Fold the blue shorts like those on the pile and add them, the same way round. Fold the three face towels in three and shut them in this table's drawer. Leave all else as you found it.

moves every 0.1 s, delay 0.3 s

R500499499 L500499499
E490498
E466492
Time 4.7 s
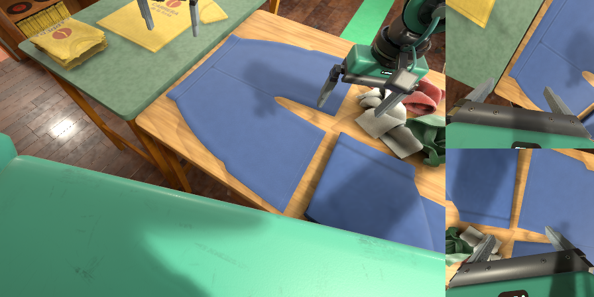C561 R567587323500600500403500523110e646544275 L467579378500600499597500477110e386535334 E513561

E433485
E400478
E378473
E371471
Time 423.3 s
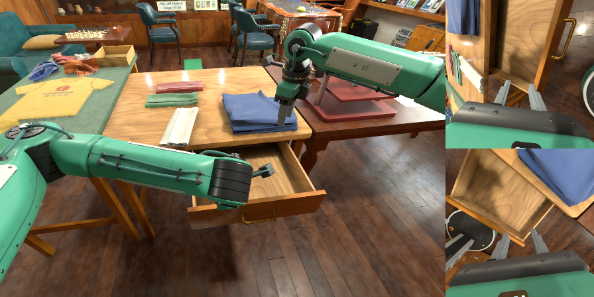C542 R542590383500600502553498585046e616545323 L493614341493584554513554417040e407567319 E492542

R478505514501487500500 L470490522490500498500
R477505514501487500500 L471491523491500499500
R477506513501488500500 L472491525492499499500
R477506513501489500500 L474491526493499499500
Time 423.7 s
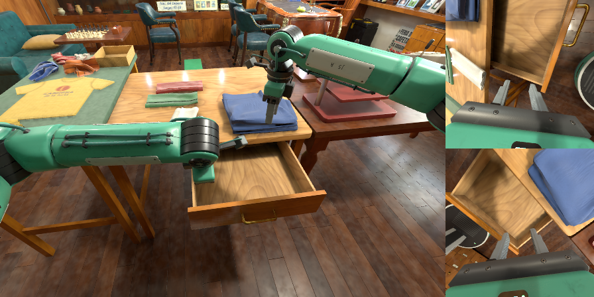C543 R534592389500600503538497592046e607546329 L482610349494590542514543411043e393564313 E492542

R478506512501489499500 L474492527493500499500e489494494
R478506511501489499500 L475493528493500499500
R477506510501489500500 L476493529494499499500
R477507510501490500500 L478494529494499499500
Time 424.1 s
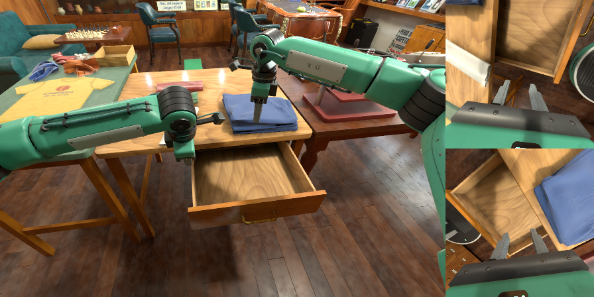C543 R523596395500600504519496598046e597548333 L469607362496595530515530406043e387563310 E492542

R478506510502490500500 L478494530494500499500
R478506509502490500500 L479494531494500499500
R478506509501490500500 L480495531494499499500
R478507508501490499497 L480496531494499499500
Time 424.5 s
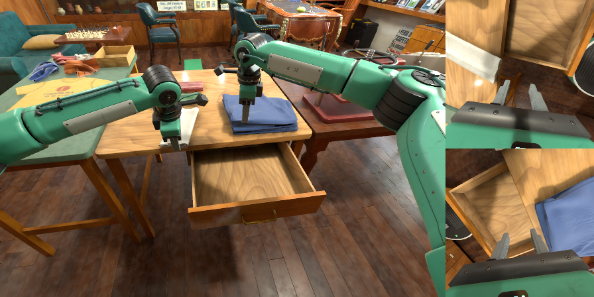C543 R515599399499600505505495600046e587550337 L460605374497598521516522404043e386561309 E492542

R478507508501490499500 L481497532494500499500
R480506507501491500500 L483497531495500499500
R484504505501493500500 L487498524496500500500
R489502503501495500500 L491498516498500500500
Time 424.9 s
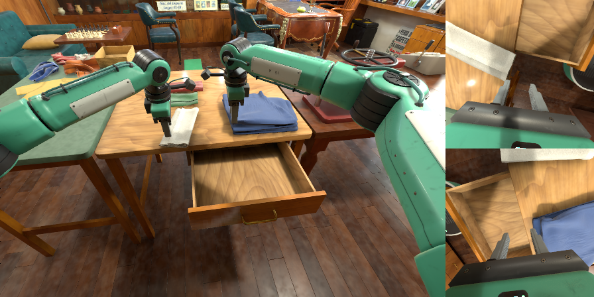C543 R505602403500600506490494599043e577551339 L452604388499599511517511402043e392561312 E492542

L496498507
R499499499
hold
hold
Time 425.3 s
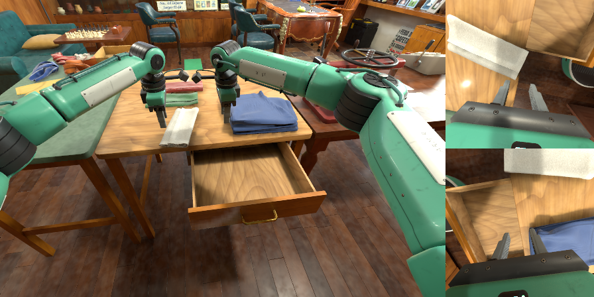C543 R500604405499600507482493598043e572552340 L448604396500600507517507402043e397560315 E492542

hold
hold
R501499499 L501499499
R502499499
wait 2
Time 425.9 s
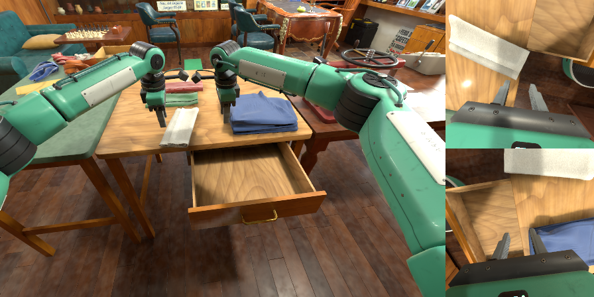C543 R500604405499600507483493598043e572552340 L448604396499600507517507402043e397560315 E492542

hold
hold
R500499499 B504501500
B509502500
L500501501 B515503500
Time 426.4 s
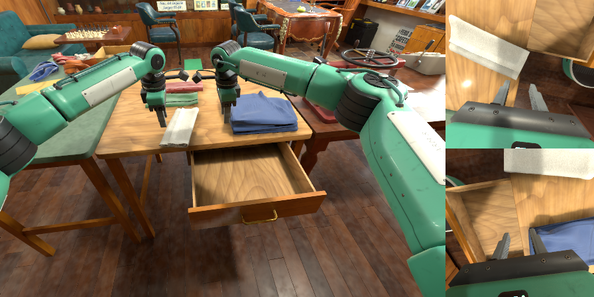C543 R500604405499600507483493598043e572552340 L448604396499600507517507402043e397560315 E492542

B521503500
B526504500
L500499499 B531505500
B536507499
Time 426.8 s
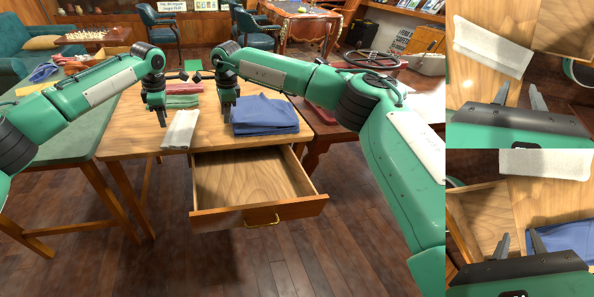C542 R500604406499600507483493598043e572552341 L448604396499600507517507402043e397560315 E492542

B540507500
B544508500
B547508500
B550509499
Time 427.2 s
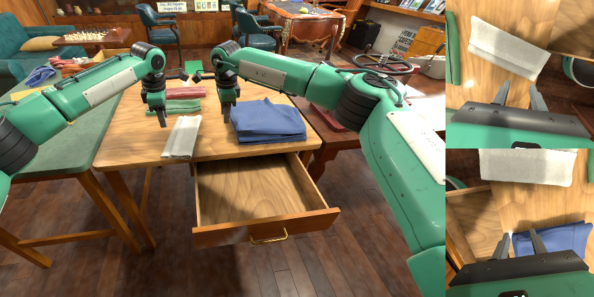C542 R500604406499600507483493598043e572552340 L448604396499600507517507402043e397560315 E492542

B552509500
B554510500
B555510500
B556510499
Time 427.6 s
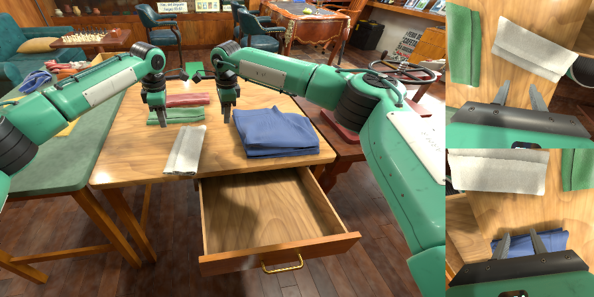C543 R500604405499600507483493598043e572552340 L448604396499600507517507402043e397560315 E492542

B556510499
B555509500
B553509500
B551509500
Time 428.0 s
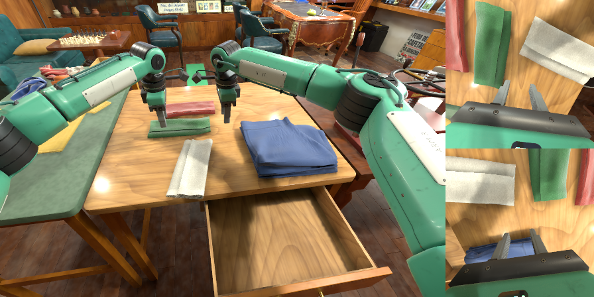C543 R500604405499600507483493598043e572552340 L448604396499600507517507402043e397560315 E492542

B548509499
B545508500
B542508500
B538507500
